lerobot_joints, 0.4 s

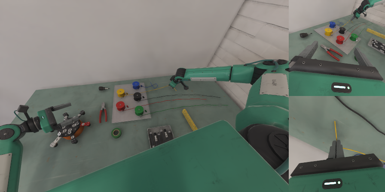R joints 88 66 -114 100 -124 52 -158, 624 -469 50, 42 -16 -89, -39 85 -34, 1. L joints 1 36 7 118 96 -69 131, 511 248 189, 39 -87 -30, -91 -41 1, 110. Torso joints 655. Base. Head -20 50. Camera 127 -27 641, 60 -22 -77, -34 -94 0
{"right_j1.pos": 87.5, "right_j2.pos": 66.1, "right_j3.pos": -114.0, "right_j4.pos": 99.5, "right_j5.pos": -124.4, "right_j6.pos": 52.0, "right_j7.pos": -157.7, "right_grip.pos": 1, "left_j1.pos": 1.4, "left_j2.pos": 35.8, "left_j3.pos": 7.5, "left_j4.pos": 118.1, "left_j5.pos": 96.4, "left_j6.pos": -69.2, "left_j7.pos": 130.8, "left_grip.pos": 100, "t1.pos": 655.1, "forward.pos": 0.0, "left.pos": 0.0, "turn_left.pos": 0.0, "pan.pos": -19.8, "tilt.pos": 50.1}

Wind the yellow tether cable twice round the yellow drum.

{"right_j1.pos": 85.8, "right_j2.pos": 65.2, "right_j3.pos": -114.1, "right_j4.pos": 97.5, "right_j5.pos": -125.1, "right_j6.pos": 50.4, "right_j7.pos": -156.9, "right_grip.pos": 0, "left_j1.pos": 1.3, "left_j2.pos": 35.7, "left_j3.pos": 7.5, "left_j4.pos": 118.1, "left_j5.pos": 96.4, "left_j6.pos": -69.2, "left_j7.pos": 130.7, "left_grip.pos": 100, "t1.pos": 655.1, "forward.pos": 0.0, "left.pos": 0.0, "turn_left.pos": 0.0, "pan.pos": -19.7, "tilt.pos": 50.1}
